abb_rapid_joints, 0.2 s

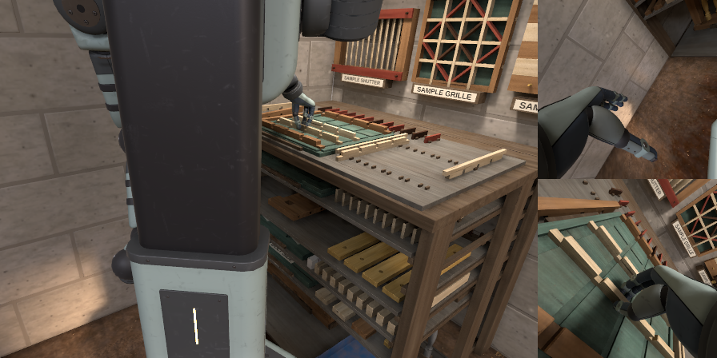R joints 116 -16 16 92 44 -7 58, 537 -161 875, -2 -3 -100, 64 -77 1, 6, tips 13 29 104, 20 48 105, 5 47 105, -8 37 46. L joints 25 1 9 54 35 66 43, 156 258 490, 7 3 -100, -90 -42 -7, 81, tips 13 10 103, 18 -89 104, 3 -89 105, -11 -90 102. Torso joints 767. Base. Camera -547 -136 1150, 91 7 -40, 8 -100 3
T_ROB_R: MoveAbsJ [115.7,-16.2,16.2,91.8,44.0,-6.8,58.3], vmax, fine, tool0;
T_ROB_R: g_MoveTo 6.2;
T_ROB_R: Set_thumb [12.6,28.7,104.1];
T_ROB_R: Set_index [19.9,47.5,105.1];
T_ROB_R: Set_middle [4.7,47.5,105.1];
T_ROB_R: Set_ring [-8.4,36.5,46.5];
T_ROB_L: MoveAbsJ [24.6,0.8,9.0,54.1,34.7,66.5,42.8], vmax, fine, tool0;
T_ROB_L: g_MoveTo 80.6;
T_ROB_L: Set_thumb [12.6,10.3,103.3];
T_ROB_L: Set_index [17.8,-89.0,104.3];
T_ROB_L: Set_middle [3.4,-89.5,105.3];
T_ROB_L: Set_ring [-10.6,-90.1,102.1];
Set_torso [767.4];
Set_base [0.0,0.0,0.0];

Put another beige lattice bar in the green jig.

T_ROB_R: MoveAbsJ [115.5,-16.2,16.2,91.8,44.0,-6.7,58.5], vmax, fine, tool0;
T_ROB_R: g_MoveTo 7.4;
T_ROB_R: Set_thumb [12.6,28.1,104.1];
T_ROB_R: Set_index [19.9,48.3,105.0];
T_ROB_R: Set_middle [4.6,48.2,104.9];
T_ROB_R: Set_ring [-8.3,36.1,46.5];
Set_base [0.0,-0.1,0.0];
